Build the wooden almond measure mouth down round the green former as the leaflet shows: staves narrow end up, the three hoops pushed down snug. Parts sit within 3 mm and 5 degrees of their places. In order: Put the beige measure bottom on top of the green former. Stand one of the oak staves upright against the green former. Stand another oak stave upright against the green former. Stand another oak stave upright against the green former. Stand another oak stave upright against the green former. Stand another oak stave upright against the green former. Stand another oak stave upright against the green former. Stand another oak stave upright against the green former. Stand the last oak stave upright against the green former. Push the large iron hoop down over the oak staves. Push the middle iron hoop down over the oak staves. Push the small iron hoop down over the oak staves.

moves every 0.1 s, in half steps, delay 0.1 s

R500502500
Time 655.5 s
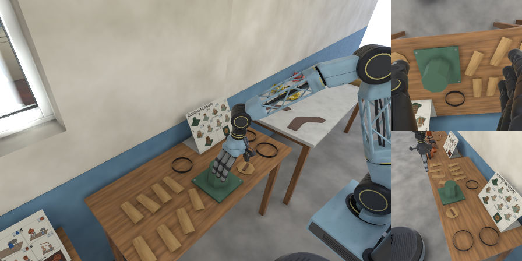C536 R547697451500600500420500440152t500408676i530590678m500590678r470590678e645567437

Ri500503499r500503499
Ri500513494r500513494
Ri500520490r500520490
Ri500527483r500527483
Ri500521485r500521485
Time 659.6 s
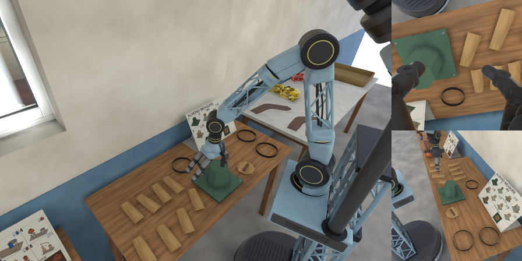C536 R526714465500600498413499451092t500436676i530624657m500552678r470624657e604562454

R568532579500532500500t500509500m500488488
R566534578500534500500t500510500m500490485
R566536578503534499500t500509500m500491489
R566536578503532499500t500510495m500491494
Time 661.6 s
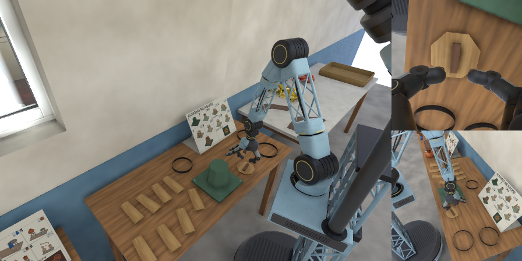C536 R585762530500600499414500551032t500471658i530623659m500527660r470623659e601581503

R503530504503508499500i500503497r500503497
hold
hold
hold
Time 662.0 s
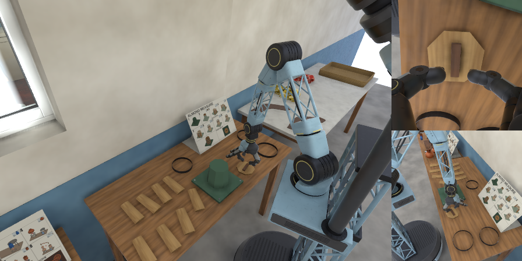C536 R585767531500600500417500555032t500471658i530622659m500527660r470622659e597586508

R501522498
R503544499
R503552499
R501544503
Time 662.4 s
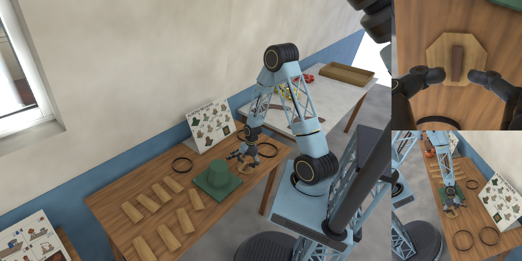C536 R586772531500600500416500555032t500471658i530622659m500527660r470622659e596589511

R500532500
R500524500
R500516500
R501510498
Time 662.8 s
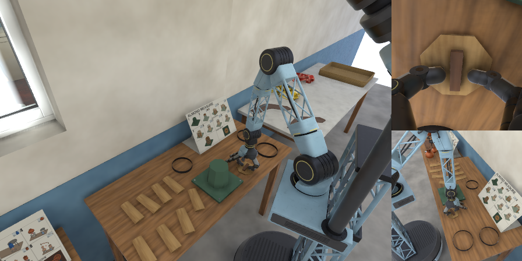C536 R586778531500600500416500555032t500471658i530622659m500527660r470622659e593595517

R500506500
Rt500501500i500502498m500499500r500502498
Rt500505500m500496500
hold
Rm500496500
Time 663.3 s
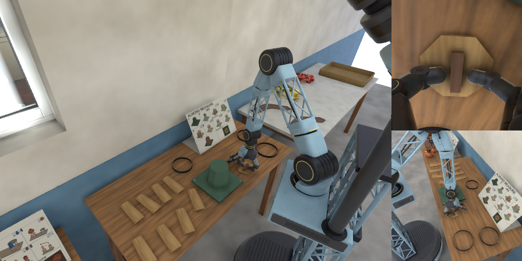C536 R586778531500600500416500555028t500473658i530622660m500524659r470622660e593595517

Rm500496501
Rt500502501m500496501
Rt500503501m500496501
Rt500503500m500495500
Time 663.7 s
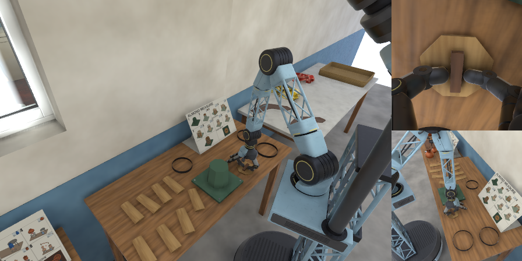C536 R586778531500600500416500555020t500476658i530621660m500520660r470621660e593595517

Rt500504500m500495500
Rt500504500m500499500
Rt500499500
Rt500500499i500502498m500496498r500502498
Rt500502498i500498501m500493497r500498501
